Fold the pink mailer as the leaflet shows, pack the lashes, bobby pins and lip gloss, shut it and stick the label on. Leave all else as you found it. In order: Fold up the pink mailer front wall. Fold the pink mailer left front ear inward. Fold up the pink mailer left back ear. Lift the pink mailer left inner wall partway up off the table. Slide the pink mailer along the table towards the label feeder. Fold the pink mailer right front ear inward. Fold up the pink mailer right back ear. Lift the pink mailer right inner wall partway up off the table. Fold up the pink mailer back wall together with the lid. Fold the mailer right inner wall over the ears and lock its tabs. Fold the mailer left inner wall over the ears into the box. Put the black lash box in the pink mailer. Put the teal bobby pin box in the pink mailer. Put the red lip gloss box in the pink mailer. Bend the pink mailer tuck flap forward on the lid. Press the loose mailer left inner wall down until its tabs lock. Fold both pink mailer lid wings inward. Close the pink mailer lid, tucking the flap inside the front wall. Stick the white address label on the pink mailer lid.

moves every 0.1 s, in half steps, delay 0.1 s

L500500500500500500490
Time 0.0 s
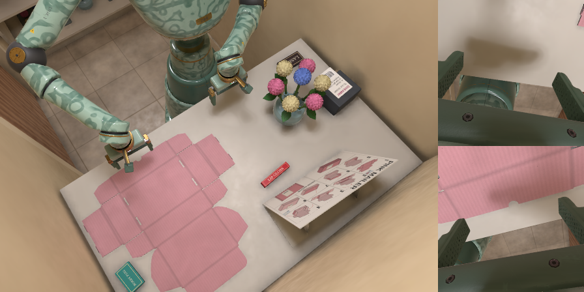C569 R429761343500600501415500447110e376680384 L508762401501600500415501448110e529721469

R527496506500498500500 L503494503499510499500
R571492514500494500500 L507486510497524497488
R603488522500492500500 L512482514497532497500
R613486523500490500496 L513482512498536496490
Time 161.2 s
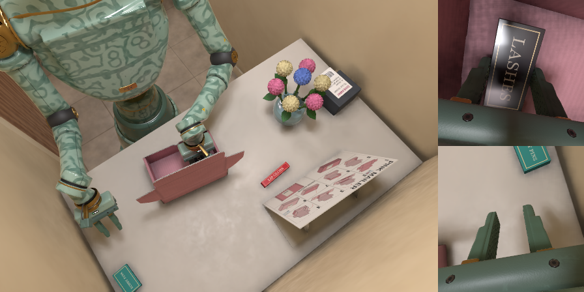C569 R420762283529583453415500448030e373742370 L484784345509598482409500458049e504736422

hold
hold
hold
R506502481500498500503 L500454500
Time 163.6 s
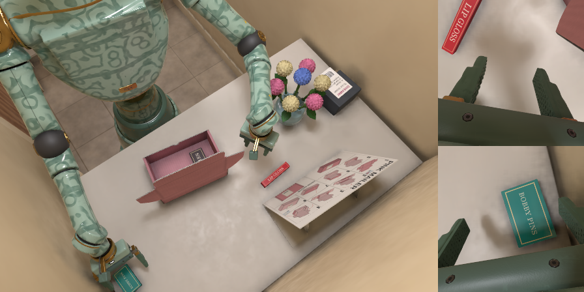C569 R430778251532583454418500443110e380721340 L533761349502600496415504552057e526720423

L569502441506538500497
L571516435504536501500
L564538440503532500500
L542570463501522499500
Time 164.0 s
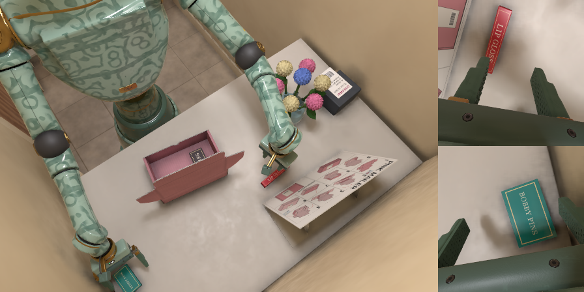C569 R430778251532583454418500443110e380721340 L548765335499600500433499574052e522711403

L519588485
L504564498
L503524500
hold
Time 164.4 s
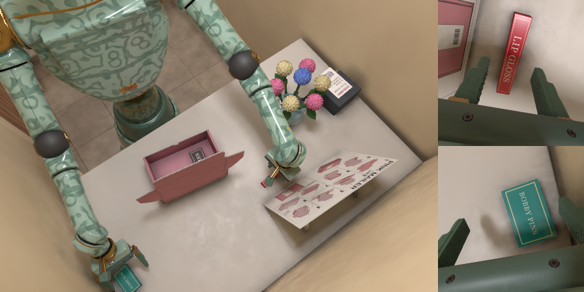C569 R430778251532583454418500443110e380721340 L550777334499600501436499577052e519709397

L500500500499500499500
R500502500
R499518499
R499536499
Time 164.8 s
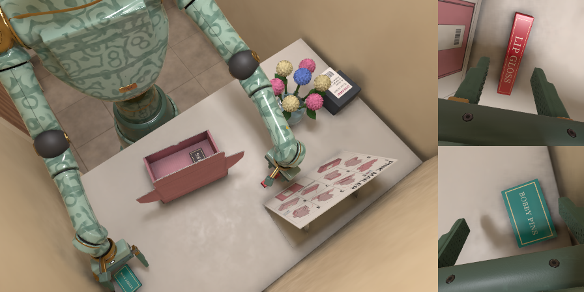C569 R430779251532583454418500443110e380721340 L550777333500600500436500577052e519710398

R497542500
R497534500
R499518501
hold
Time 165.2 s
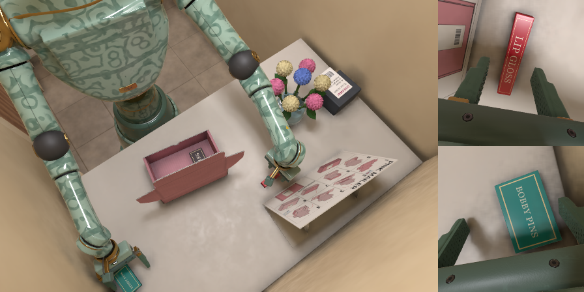C569 R429786251532583454418500443110e381718338 L550777333500600500436500577052e519710398

hold
hold
R500500500500500500460
R500500500500500500460
R500498500500500500460
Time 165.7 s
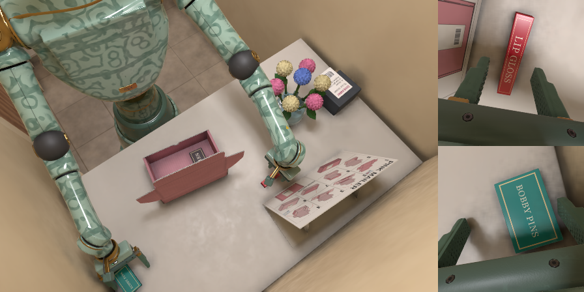C569 R430787251532583454418500443092e382718338 L550777333500600500436500577052e519710398

hold
hold
hold
hold
R499494501
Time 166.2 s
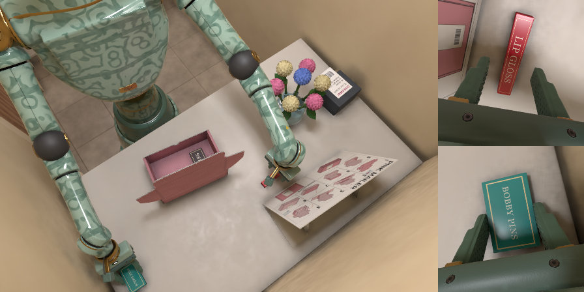C569 R430787251532583454418500443054e382717338 L550777333500600500436500577052e519710398

R500488500
R500464500
R499444501
R497456503
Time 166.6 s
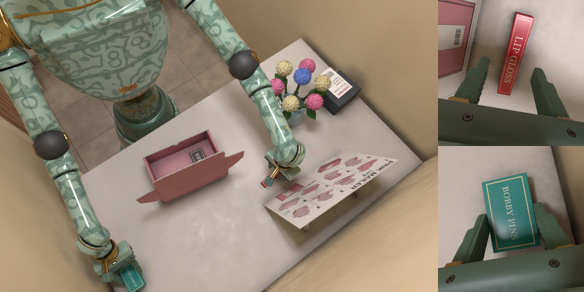C569 R430782251532583454418500443054e381719339 L550777333500600500436500577052e519710398

R499482501
hold
R500498500
hold
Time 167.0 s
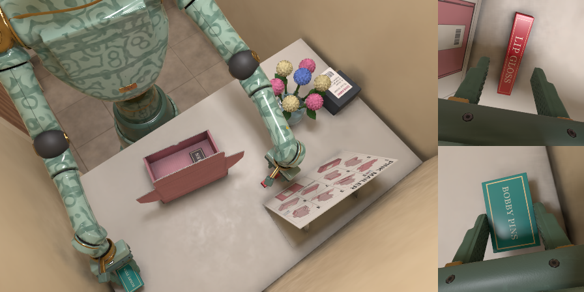C569 R430778251532583454418500443054e380721340 L550777333500600500436500577052e519710398

hold
R499452501500500500497
R497410509
R493408540
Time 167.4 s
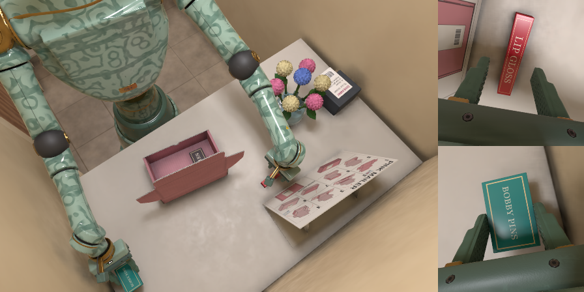C569 R429772251532583454418500443054e379722341 L550777333500600500436500577052e519710398

R486438577
R478468600
R476486611
R475496616
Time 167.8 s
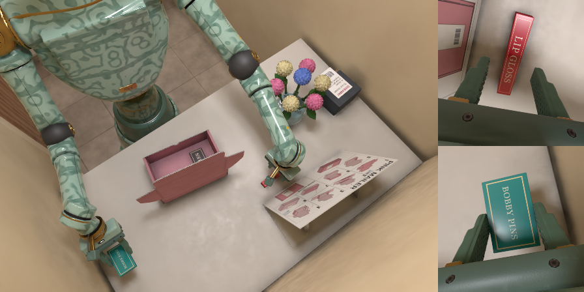C569 R427761267532583454418500443054e377732352 L550777334500600500436500577052e519710398

R476498617500500500500
R478498615
R479500617
R490498614501506501500e487522597
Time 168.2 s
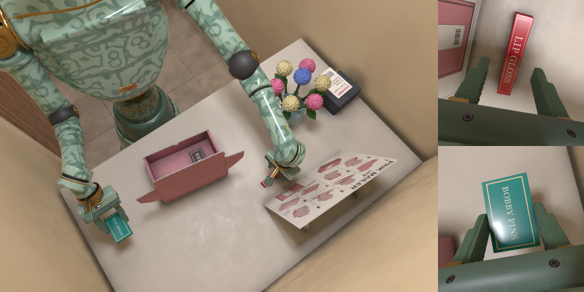C569 R422760290532582454418500443054e373742372 L550777334500600500436500577052e519710398

R506498614501512501500e476516584
R530498606501520501500e475510559
R552502600500522500500e484506537
R575502583501516499500e502502507
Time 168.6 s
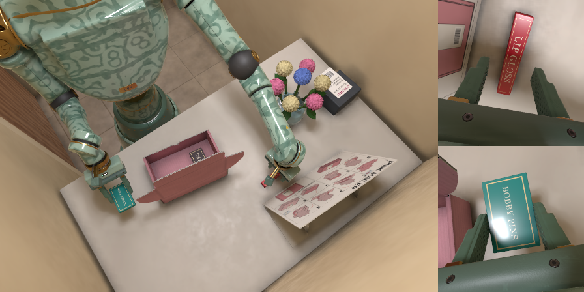C569 R425759312527583451412500452054e369746389 L550777334500600500436500577052e518710397

R592500572501510499500e516498482
R600500560e530492465
R601502556e540488463
R598512553e541486464
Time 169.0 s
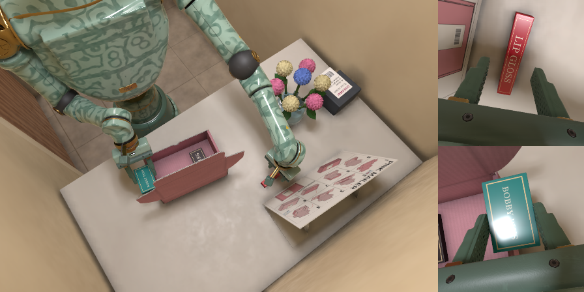C569 R443760327523583449409500458054e372745387 L550777334500600500436500577052e519710398

R585524546503498500500e535486462
R552552529514498505500e527488471
R520574511524498509500e519492479
R504584501524500509500e508496486
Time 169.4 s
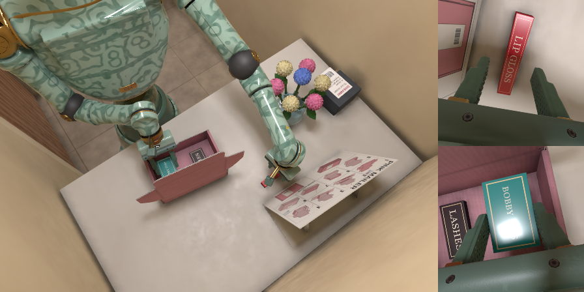C569 R457768334521586454409499458054e379743380 L550777334500600500436500577052e518710398

R500580500516500506500e499498486
R499568501509498503500e491500486
R499554501e490500488
R499530501
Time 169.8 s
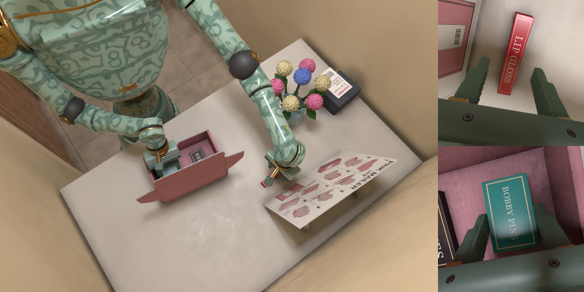C569 R458783334517591463409500458054e380742377 L550777333500600500436500577052e519710398

R499512501500500500510
R499502501501500501509
hold
hold
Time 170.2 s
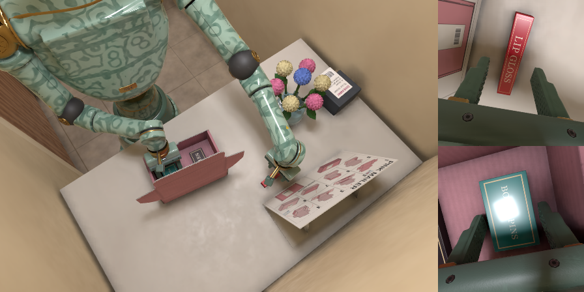C569 R457786334517591463410500457063e379742377 L550777334500600500436500577052e519710398

hold
hold
R500458500 L497522503
R500418500e516498506 L497542506500502500494
R497396500e518494495 L499548504
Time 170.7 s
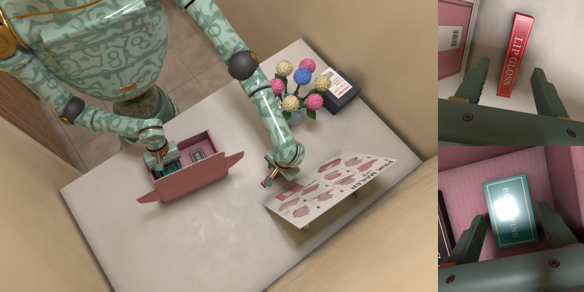C569 R458780334517591463410500457063e380742377 L550780334500600500436500577052e518710397

R493396496499502499496e515492490 L499540501
R471410487494502497500e500498497 L500522500
R447430475490500496493e476508502 L499508501499500499474
R421458465490500496500e445514495
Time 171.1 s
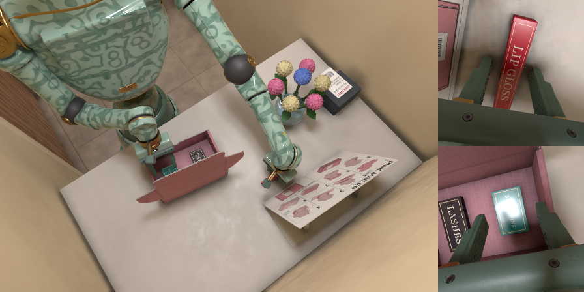C569 R454761332519590461409500458053e382741377 L550787334500600500437500578031e515709393

R411482458490500496494
R405494456487500496500 L499498499500500500497
R405496456487500496493
R406496457490500496500e394496479 L500498500
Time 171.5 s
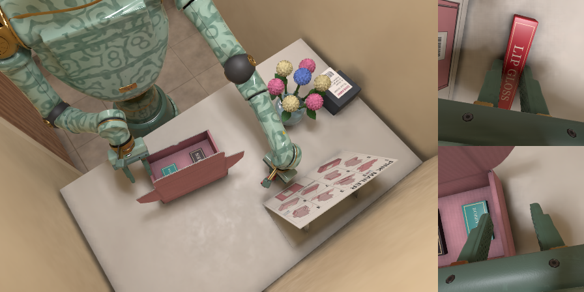C569 R436757324522586454410500457040e367744375 L550787334500600500437500578021e515710394

R412496459490500496500
R445498474 L500496500
R478500491 L500488500
L500460500
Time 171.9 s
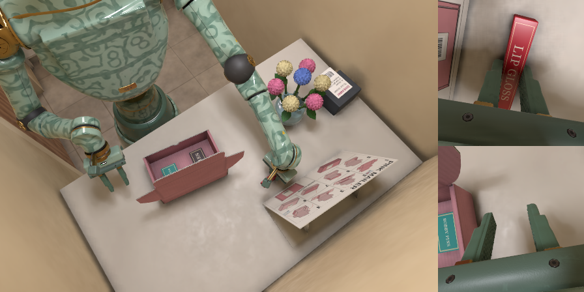C569 R421757317524583450410500457040e348742371 L550786334500600500437500578021e515709394

R501498501 L501436501
L501448501
L499478501
hold
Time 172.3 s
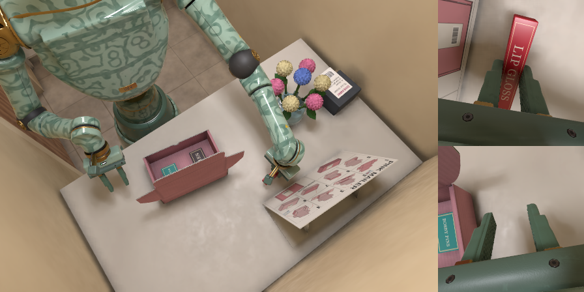C569 R421757317524583450410500457040e348742372 L550777334501600500437501578021e519711399

hold
L499454501501498501500
L497412503501494501500
L496408510500484500500
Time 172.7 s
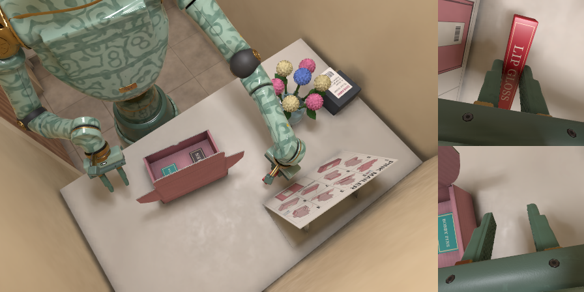C569 R421757317524583450410500457040e348742372 L550771334500600500436500577021e519711400

L492438520500472500500
L490466523500464500500
L488484525500460500500
L488496525501460501500
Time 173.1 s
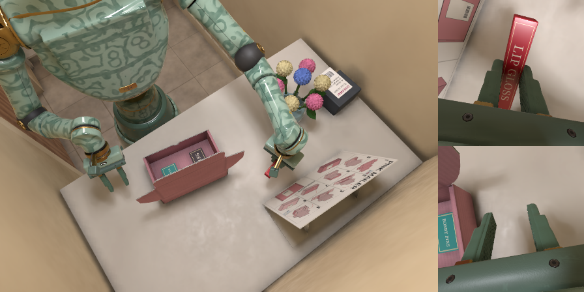C569 R421757317524583450410500457040e348742372 L548760338500600499422501563021e523712405

L490498526501462501500
L488498525501462501500
L488496525500462500500
L488496525500462500500
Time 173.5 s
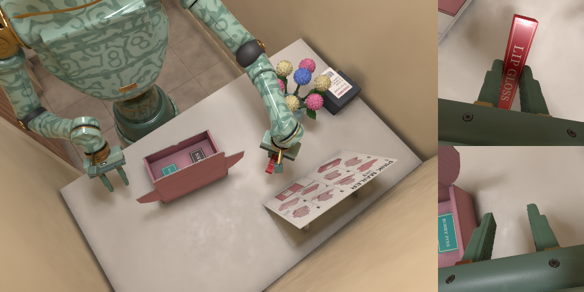C569 R421757317524583450410500457040e348742372 L546760343500600500408500539021e524715411

L488498525501462501500
L488498525501462501500
L488498525500460500500
L488498525500462500500
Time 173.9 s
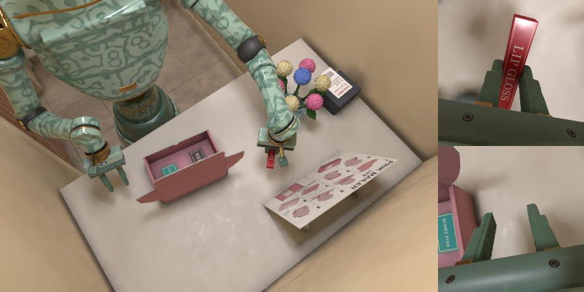C569 R421757317524583450410500457040e348742372 L543759348500600500401500512021e525717416

L485498525501462501500
L477498528501462501500
L466498531500462500500
L442498536500466500500e503512541
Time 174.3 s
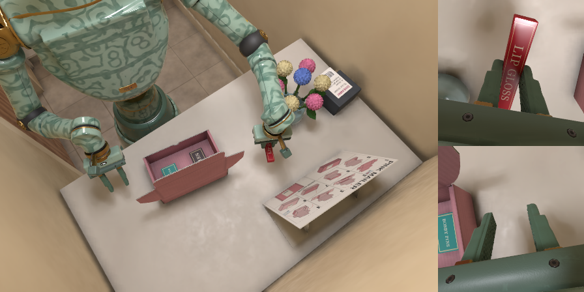C569 R421757317524583450410500457040e348742372 L540759353500600500401500484021e527718422

L419498540500468500500e502512542
L402498541501472501500e501508537
L397498532501478501500e501506523
L394498508501484501500e491508492
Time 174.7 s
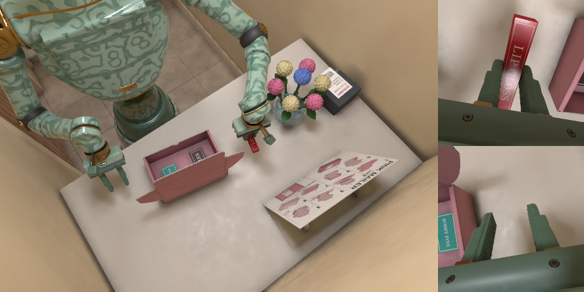C569 R421757317524583450410500457040e348742372 L523759361501600500407501463021e528720431

L393500480e482510461
L397498459500496503500e471512437
L400500449e463512428
L403498446500500500500e456510424
